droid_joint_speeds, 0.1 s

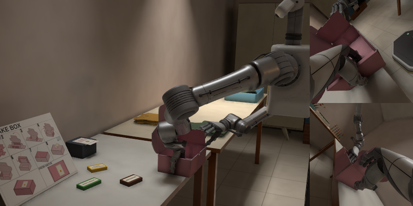R joints 3 57 -56 119 19 10 -3, 440 -129 872, 49 53 -69, 15 73 67, 59, tips 12 13 134, 24 87 135, 7 89 136, -11 90 131. L joints 57 52 -92 111 76 -30 -29, 497 117 800, 5 3 -100, 9 100 3, 52, tips 13 -16 134, 25 -83 135, 7 -85 135, -11 -86 131. Torso joints 800. Base. Camera -41 1653 1429, 38 -90 -19, -92 -40 2

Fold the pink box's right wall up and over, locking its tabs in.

[1.08, 0.34, -0.98, -0.12, 0.13, 0.13, 0.49, 0.40, 0.000, 0.000, 0.000, 0.000, 0.000, 0.000, 0.000, 0.000, 0.000, 0.000, 0.000, 0.000, 0.00, 0.01, 0.00, 0.00, 0.01, 0.00, -0.01, 0.64, 0.000, 0.000, 0.000, 0.002, -0.011, 0.000, 0.000, 0.000, 0.000, 0.000, 0.000, 0.000, -0.001, 0.000, 0.000, 0.00]
